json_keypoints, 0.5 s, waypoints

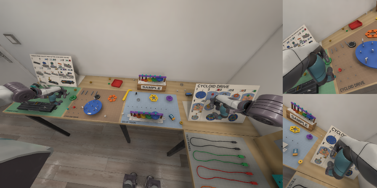R 465 -367 212, 0 0 -100, 100 1 0, 11, tips 24 36 133, 26 80 135, 9 54 93. L 459 666 128, -1 0 -100, -99 -13 1, 10, tips 24 -37 133, 26 -80 135, 8 -54 93. Base. Head 9 50. Camera 125 11 709, 64 10 -76, 15 -99 0
{"right": {"points": [465.0, -367.2, 332.5, 449.9, -366.7, 212.4, 480.6, -366.5, 212.5], "thumb": [23.6, 36.1, 133.0], "index": [26.1, 80.1, 135.2], "middle": [8.9, 54.4, 92.8]}, "left": {"points": [459.3, 665.7, 248.4, 443.7, 663.7, 128.5, 473.4, 667.7, 128.3], "thumb": [24.4, -36.8, 133.4], "index": [25.9, -80.1, 135.2], "middle": [8.5, -54.2, 92.7]}, "base": [0.0, 0.0, 0.000], "head": [0.150, 0.871]}

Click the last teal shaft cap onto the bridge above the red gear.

{"right": {"points": [464.9, -366.9, 332.3, 449.6, -366.5, 212.3, 480.5, -366.3, 212.3], "thumb": [23.7, 35.9, 133.0], "index": [26.0, 80.3, 135.5], "middle": [8.9, 54.4, 92.9]}, "left": {"points": [457.9, 707.0, 194.9, 442.4, 705.6, 74.9, 472.2, 709.9, 74.8], "thumb": [24.5, -36.2, 133.3], "index": [26.4, -80.1, 135.2], "middle": [8.5, -54.6, 92.5]}, "base": [0.0, 0.1, 0.001]}
